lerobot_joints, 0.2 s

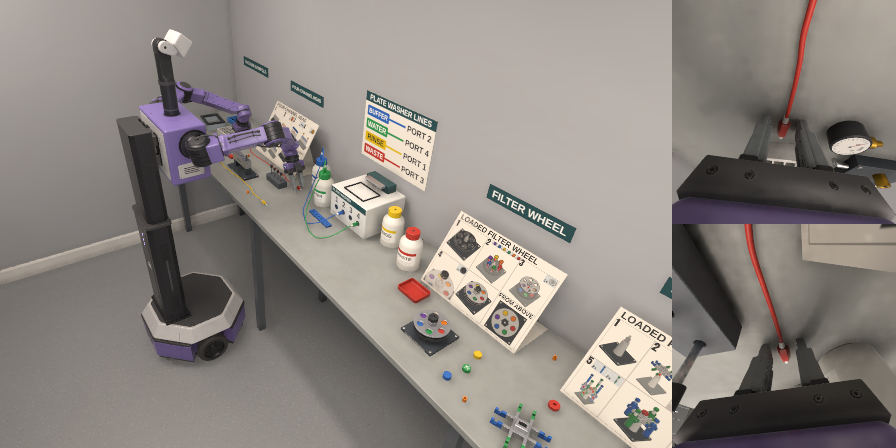R joints 103 19 49 80 71 90 -59, 553 -191 17, 1 -38 -93, 100 -1 1, 34. L joints 96 55 60 78 51 90 -89, 558 467 16, 0 38 -93, -100 1 0, 34. Torso joints 780. Base. Camera -483 -1840 1108, 51 65 -56, 81 -59 5
{"right_j1.pos": 103.2, "right_j2.pos": 18.6, "right_j3.pos": 49.0, "right_j4.pos": 80.5, "right_j5.pos": 70.6, "right_j6.pos": 89.6, "right_j7.pos": -59.2, "right_grip.pos": 36, "left_j1.pos": 95.9, "left_j2.pos": 54.8, "left_j3.pos": 59.9, "left_j4.pos": 78.1, "left_j5.pos": 51.2, "left_j6.pos": 89.6, "left_j7.pos": -89.1, "left_grip.pos": 36, "t1.pos": 780.4, "forward.pos": 0.0, "left.pos": 0.0, "turn_left.pos": 0.0}

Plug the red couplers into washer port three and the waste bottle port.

{"right_j1.pos": 103.1, "right_j2.pos": 18.5, "right_j3.pos": 49.0, "right_j4.pos": 80.3, "right_j5.pos": 70.6, "right_j6.pos": 89.6, "right_j7.pos": -59.3, "right_grip.pos": 0, "left_j1.pos": 95.8, "left_j2.pos": 54.7, "left_j3.pos": 60.0, "left_j4.pos": 77.9, "left_j5.pos": 51.3, "left_j6.pos": 89.5, "left_j7.pos": -89.2, "left_grip.pos": 0, "t1.pos": 780.3, "forward.pos": 0.0, "left.pos": 0.0, "turn_left.pos": 0.0}
